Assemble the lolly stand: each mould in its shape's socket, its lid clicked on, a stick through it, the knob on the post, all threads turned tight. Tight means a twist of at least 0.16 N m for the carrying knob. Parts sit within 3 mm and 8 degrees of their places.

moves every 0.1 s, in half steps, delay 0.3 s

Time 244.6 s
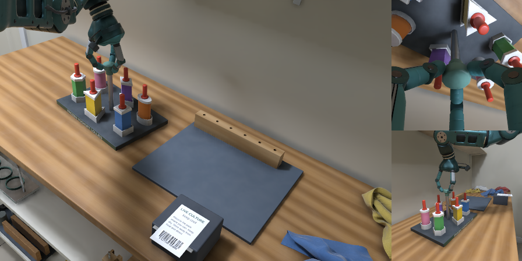C538 R450629496499599515423490563032t500475652i520512651m479512652e432566433

R503500501500400500500t500498500i502501500m499501500
R503500501502400499500t500498500
R502500504502402499500
R501500502502402499500
R501500502503402501500i501501500m498501500
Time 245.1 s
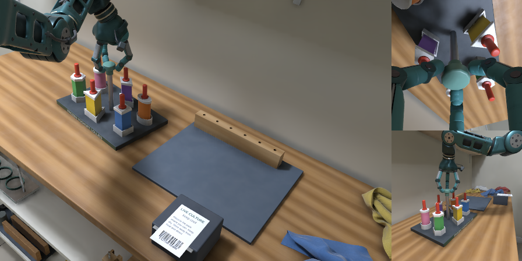C538 R450629496489599509401489494037t500472652i523513652m476514652e433579426

R503500501501402502500
R501498502500410500500i502501500
R501500502502442499500
Rt500499500i501501501
R502500499
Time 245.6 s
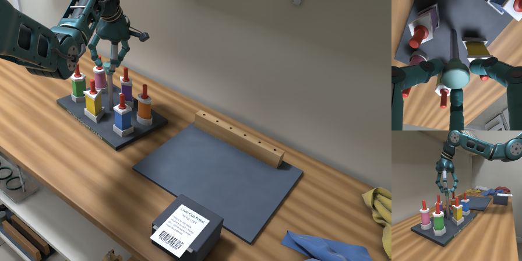C538 R450629496485599497443489419040t500471652i524514652m475514652e437585420

hold
R500500500500500500500t500502500i498499500m502499500
R500500500500494500500t500504500i495497500m504498500
R500500500500490500500
R503500501500496500500t500504500i496498500m504498500
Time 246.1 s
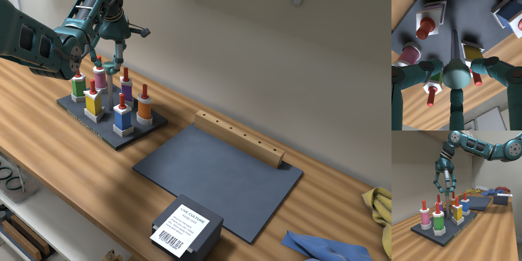C538 R450629496486599495457490410042t500470652i526515653m475515652e439585420

R502500499500510500500t500501500i498499499m502499499
R501500497500546500500t500504498i494496497m506496497
R499500498500580500500t500507497i489494495m511494495
R499500498500598500500t500509496i488493494m512493494
R499500498500600500500t500510496i487493494m513492494
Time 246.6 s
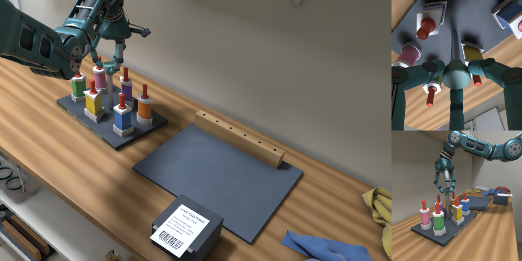C538 R450629496486599496455490411035t500474653i522512653m478513653e439585420

R499500498500600500500t500511495i486492493m514491493
R499498498500600500500t500512496m515491493
R500498500498600501500
R500498500498602501500
R500498500499602498500
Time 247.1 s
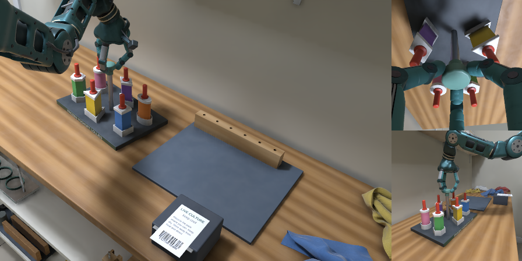C538 R450629496487599509403489478032t500475651i520512652m479512652e434583422

R500498500499594498500
R502498499500560500500
hold
hold
hold
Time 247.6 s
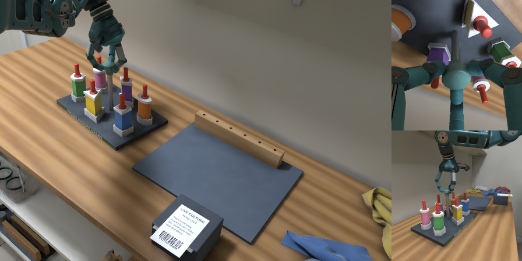C538 R450629496499599515421490561032t500475652i520512652m479512652e432568432

R502498499500496500500t500506498i493496497m508495497
R502498499501486502500t500499500i499500500m501500500
R503500501501454502500i501500500m499500500
R504500500501420502500t500498500i501501500m499501500
R504500500501404502500t500498500i501501500m498501500
